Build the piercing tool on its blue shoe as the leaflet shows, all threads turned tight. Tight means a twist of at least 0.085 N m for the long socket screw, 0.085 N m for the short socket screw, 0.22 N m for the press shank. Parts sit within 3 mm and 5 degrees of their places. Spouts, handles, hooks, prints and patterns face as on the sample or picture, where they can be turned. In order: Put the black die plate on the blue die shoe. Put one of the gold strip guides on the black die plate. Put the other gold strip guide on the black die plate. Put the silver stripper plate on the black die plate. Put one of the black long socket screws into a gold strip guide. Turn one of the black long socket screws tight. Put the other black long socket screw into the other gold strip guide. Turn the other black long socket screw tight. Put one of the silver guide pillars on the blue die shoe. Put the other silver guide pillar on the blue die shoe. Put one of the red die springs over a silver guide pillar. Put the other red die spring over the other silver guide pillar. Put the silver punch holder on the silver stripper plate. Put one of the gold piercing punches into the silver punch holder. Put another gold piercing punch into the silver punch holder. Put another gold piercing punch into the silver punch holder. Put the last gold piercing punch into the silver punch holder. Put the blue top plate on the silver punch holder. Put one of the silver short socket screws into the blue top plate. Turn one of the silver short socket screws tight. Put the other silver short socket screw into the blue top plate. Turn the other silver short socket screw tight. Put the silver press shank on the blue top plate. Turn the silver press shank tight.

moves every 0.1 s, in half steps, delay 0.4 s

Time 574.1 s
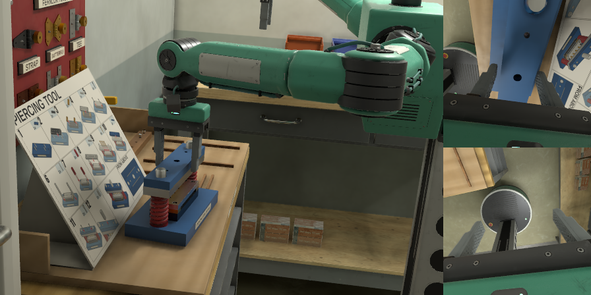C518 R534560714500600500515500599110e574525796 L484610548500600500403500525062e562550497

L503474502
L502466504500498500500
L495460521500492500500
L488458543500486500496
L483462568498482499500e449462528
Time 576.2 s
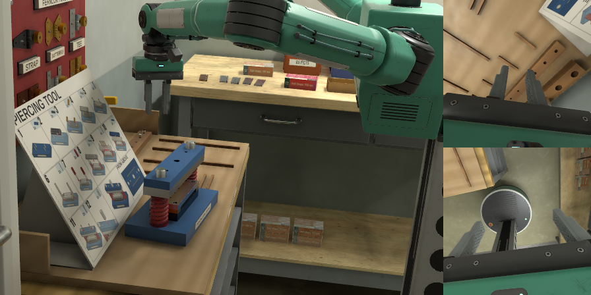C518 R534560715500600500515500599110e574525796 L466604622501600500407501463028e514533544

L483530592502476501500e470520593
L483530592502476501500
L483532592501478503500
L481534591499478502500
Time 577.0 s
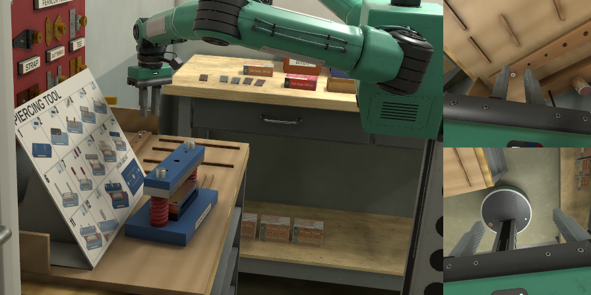C518 R534560715500600500515500599110e574525796 L457618664501600499428500431024e501541586

L496520509501492503500
L500512500
hold
L502498497
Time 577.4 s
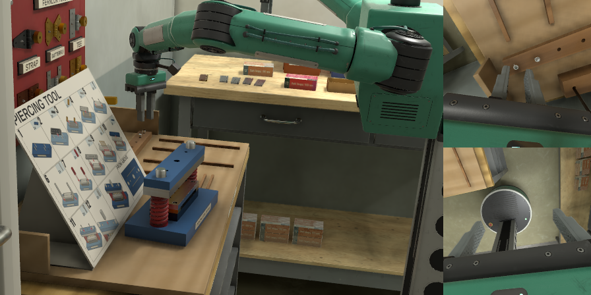C518 R534560715500600500515500599110e574525796 L454625678501600500439500421024e501547600

hold
hold
hold
L501498496
L500498493
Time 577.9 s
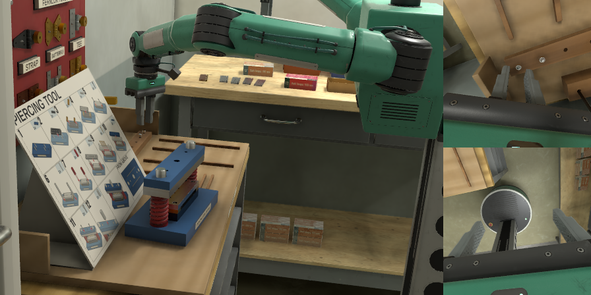C518 R534560715500600500515500599110e574525796 L454627678500600500440500420024e501548601

hold
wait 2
L503504499
L503510499
L501518498
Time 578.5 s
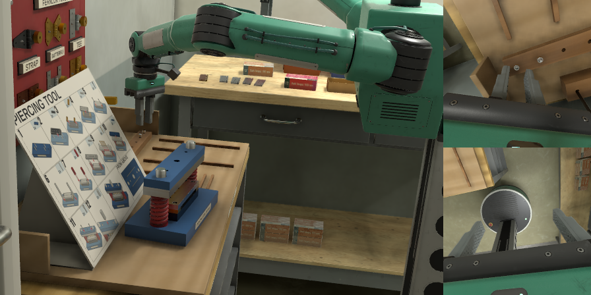C518 R534560715500600500515500599110e574525796 L453627677500600500440500420024e501548600

L502522497
L502520497
L502512497
L501504498
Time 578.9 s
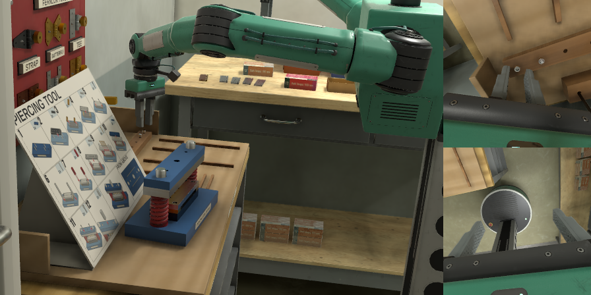C518 R534560715500600500515500599110e574525796 L453629678500600500440500420024e501549601

hold
hold
L502498497501500498476
hold
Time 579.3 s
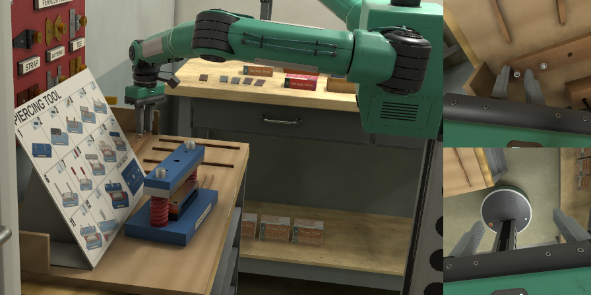C518 R534560715500600500515500599110e574525796 L453633677500600500439500420024e501551601

hold
hold
hold
hold
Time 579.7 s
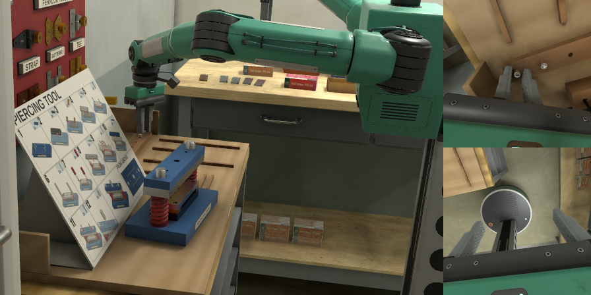C518 R534560715500600500515500599110e574525796 L453633677501600500440501420008e501552601

L501490498
L501482498
L502472497
L503460495502496501500
L508450484500484500500
L515444467500474500500
L518442445500468500500e504452445
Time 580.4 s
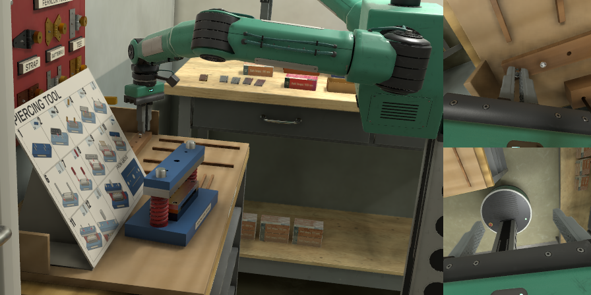C518 R534560715500600500515500599110e574525796 L453630677501600500439501420008e501550601

L523446426500466500500e507450430
L524454412500464500500
L524460405499464497500
L524464400499464497500
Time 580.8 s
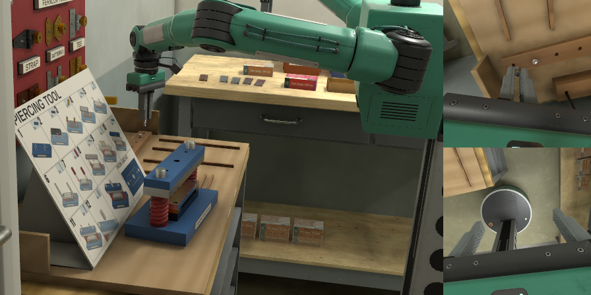C518 R534560715500600500515500599110e574525796 L455620673500600500451500413008e501541592

L523468399498464499500
L522472396498466499500
L520476395500466500500e534480414
L518478396500464500500e537484417
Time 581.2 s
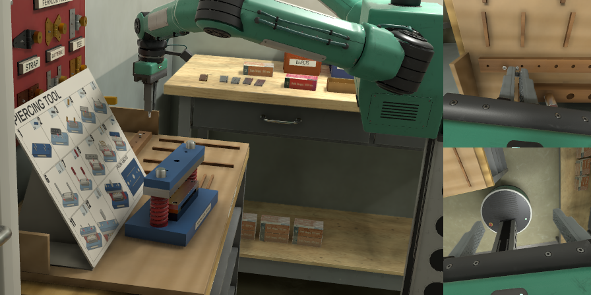C518 R534560715500600500515500599110e574525796 L460610654500600500477501403008e505532571

L518480396498464499500e540490420
L518482396498464499500e543492423
L516484398500464500500
L516484398500466500500
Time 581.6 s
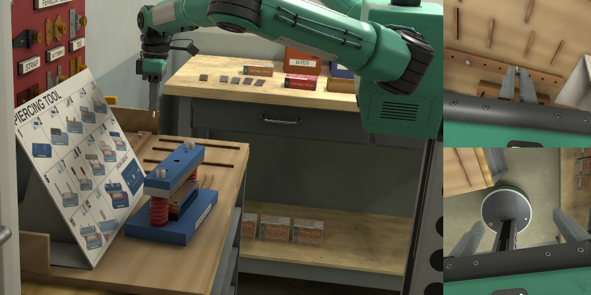C518 R534560715500600500515500599110e574525796 L464604631500600501504501400008e513527551

L518486396498466499500
L518486396498464499500
L516488398500464500500e555508436
L518490396500466500500
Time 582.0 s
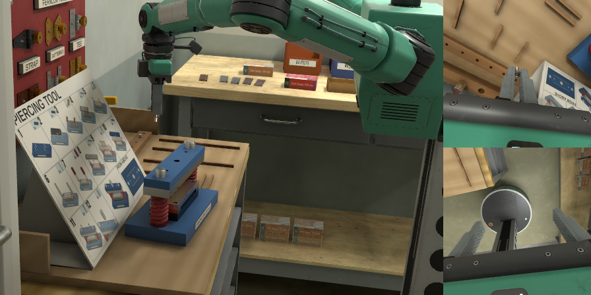C518 R534560715500600500515500599110e574525796 L468601608500600501531501405008e524526532

L518490399498466499500e555530441
L518490396498466499500e555542443
L518490396498466499500
L518492396500466500500
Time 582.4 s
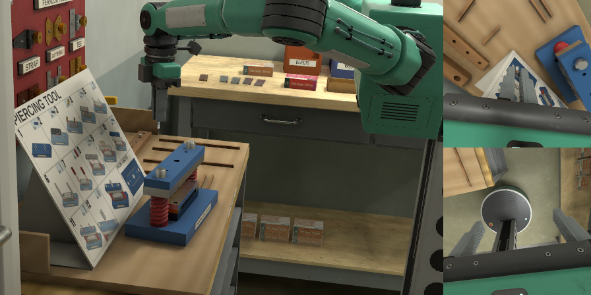C518 R534560715500600500515500599110e574525796 L471598585500600501556500417008e537529517

L518494399500466500500
L520496400498464499500
L518498406498466499500
L515502421497468501500
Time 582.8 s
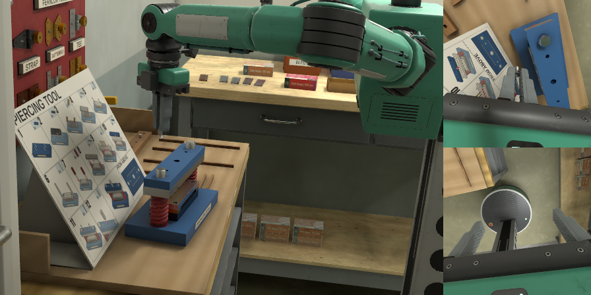C518 R534560714500600500515500599110e574525796 L475596562501600501576500435008e551538504

L514506437497470501500
L509512462500478500500
L505514486500486500500
L504510498
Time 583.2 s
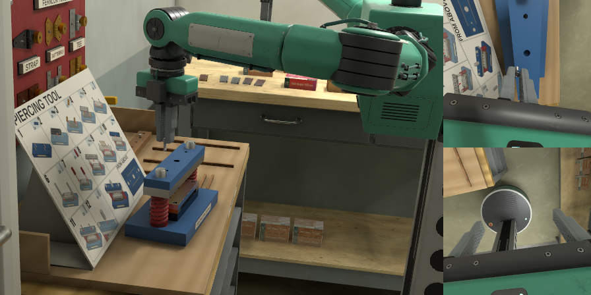C518 R534560714500600500515500599110e574525796 L478596540501600501590500457008e563545497

hold
hold
L502496501
hold
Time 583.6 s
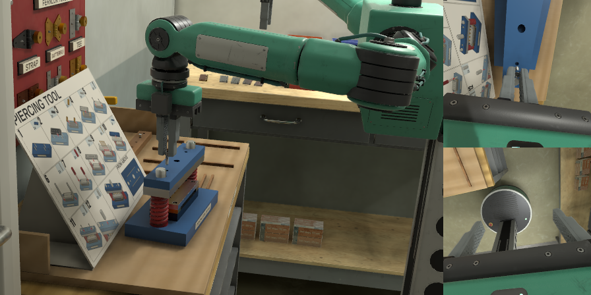C518 R534560714500600500515500599110e574525796 L480599532501600500596499471008e565548496

L501500503
L501504506499500502500
L501508506
L503508502
L503508502
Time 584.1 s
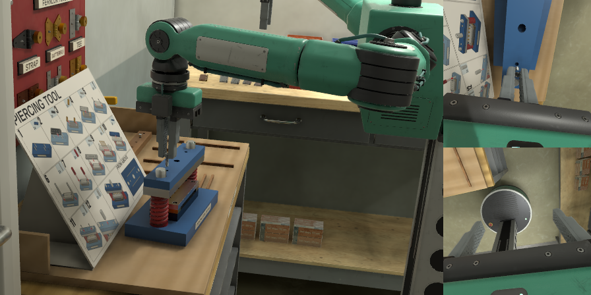C518 R534560714500600500515500599110e574525796 L480600533501600500596499471008e565548496

L503508502
L503508502
L502508501
L502508501
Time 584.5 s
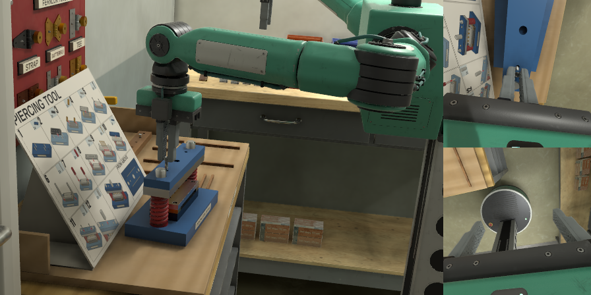C518 R534560714500600500515500599110e574525796 L480602533500600500596500471008e565548496

L502508501
L503506502
L503504502
L502502501
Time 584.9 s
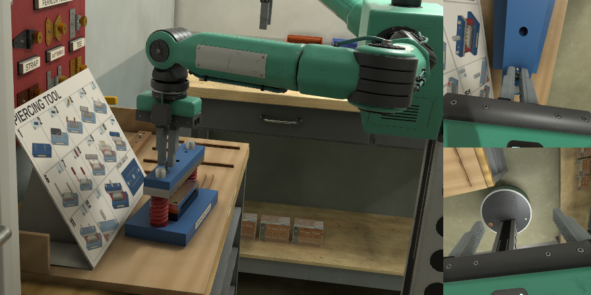C518 R534560714500600500515500599110e574525796 L480604533500600500596500471008e565549496

L502498501
hold
hold
hold
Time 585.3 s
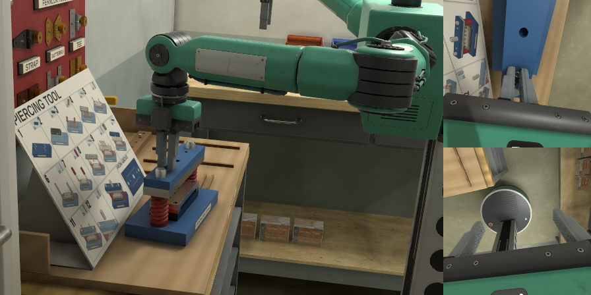C518 R534560714500600500515500599110e574525796 L480606533500600500596500471008e565549496

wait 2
L502498501500510500500
L502498501500522500500
L502498501502540501500
L502498501502558501500
L502498501499576502500
L502498501499592502500
L502498501500600500500
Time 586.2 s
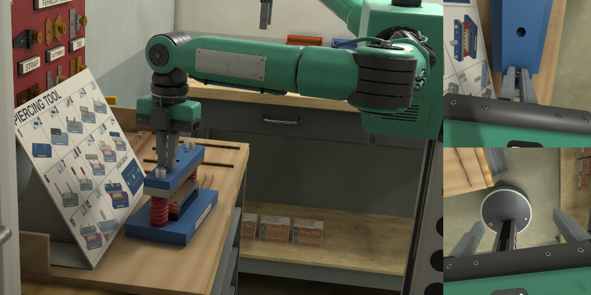C518 R534560714500600500515500599110e574525796 L480606533500600500591500459008e565549496

L502498501500598500500e496494502
L502498501502598501500
L502498501502600501500
L502498501500600500500
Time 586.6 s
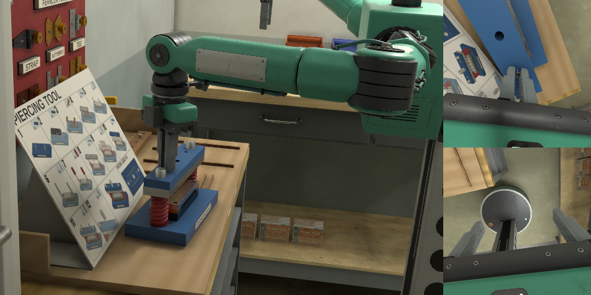C518 R534560714500600500515500599110e574525796 L480606533500600500550500413008e565550496

L502498501500600500500
L502498501500600500500e496494502
L502498501500600500500
L502498501500600500500
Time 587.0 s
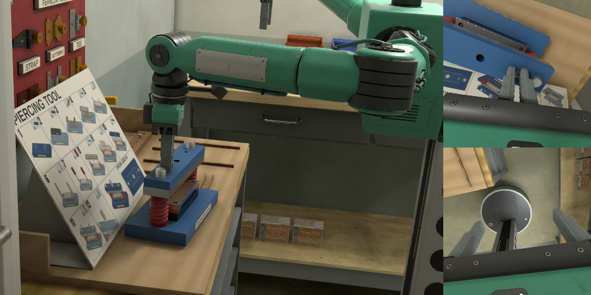C518 R534560714500600500515500599110e574525796 L480606533500600500477500403008e565550496

L503498502502600501500
L503498502500600500500e496494502
L503498502500598500500
L503498502500600500500
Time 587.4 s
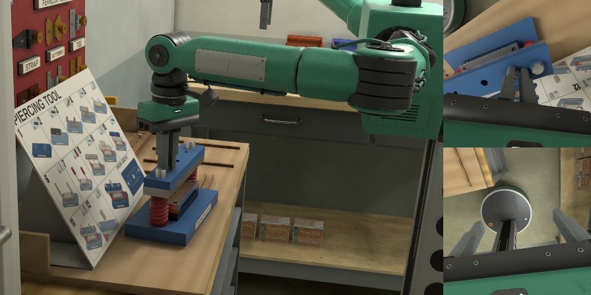C518 R534560714500600500515500599110e574525796 L480606533501600500416501446008e565550496

L502498501500600500500
L502498501501600498500
L502498501500598500500
L502498501500600500500e496494502
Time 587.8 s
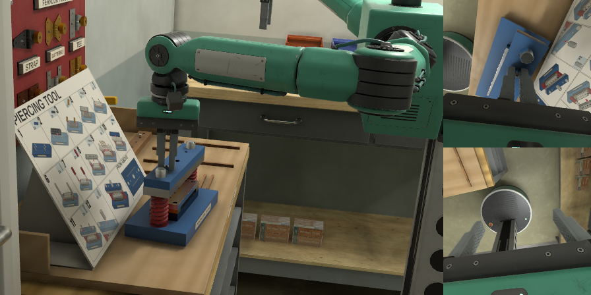C518 R534560714500600500515500599110e574525796 L480606533500600500402500518008e565550496

L502498501500596500500
L502498501500580500500
L502498501500560500510
L502498501500528500506
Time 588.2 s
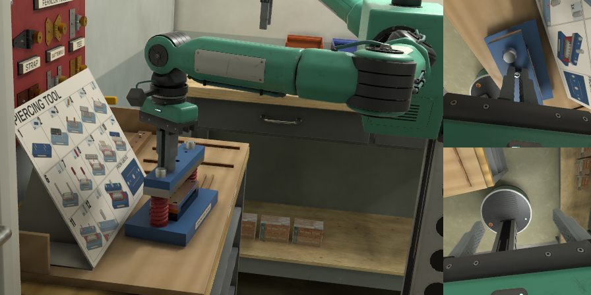C518 R534560714500600500515500599110e574525796 L480606533501600500442500581008e565550496

L504498501500498500500
L504496501500482500500
L503496502500472500500
L502498501500456500500
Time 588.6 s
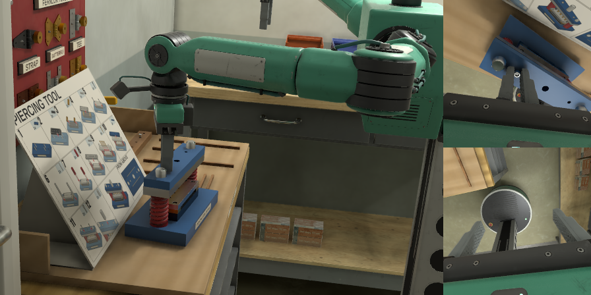C518 R534560714500600500515500599110e574525796 L480606533501600500492500600018e565550496

L502498501500440500500e499492502
L502498501500422500500
L503496502499408502500
L503498502500400500500
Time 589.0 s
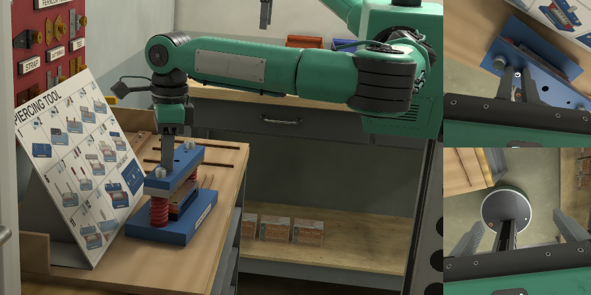C518 R534560714500600500515500599110e574525796 L480606533501600500476500597014e565550496

L502496501500400500500
L502496501500400500500e496494502
L503498502500400500500
L503498502500398500500
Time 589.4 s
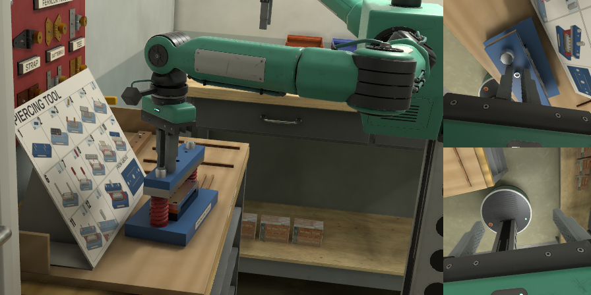C518 R534560714500600500515500599110e574525796 L480606533501600500423501564014e565550496

L503498502500400500500
L502496501500400500500
L502498501498400499500e496492502
L502498501498398499500
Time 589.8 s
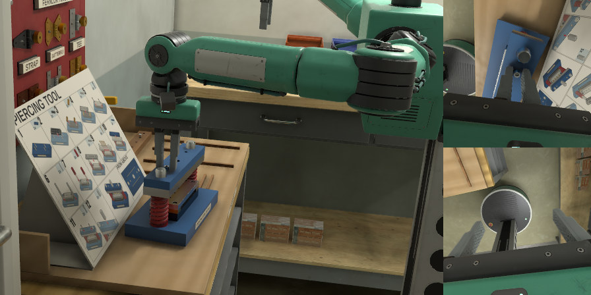C518 R534560714500600500515500599110e574525796 L480606533501600501400501493014e565550496

L502496501499398502500
L503498502499400502500
L502496501500400500500
L502498501500400500500e496494502
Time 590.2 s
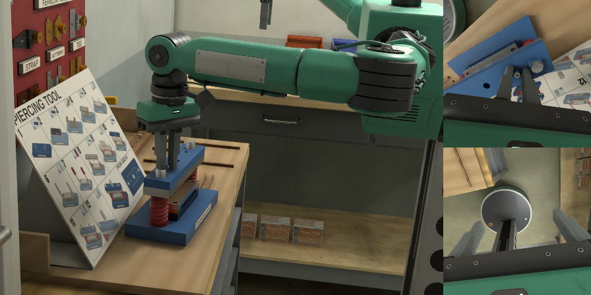C518 R534560714500600500515500599110e574525796 L480606533501600501433501425014e565549496

L502498501500400500500
L503496502500398500500
L504498501500398500500
L502498501498400499500e496492502
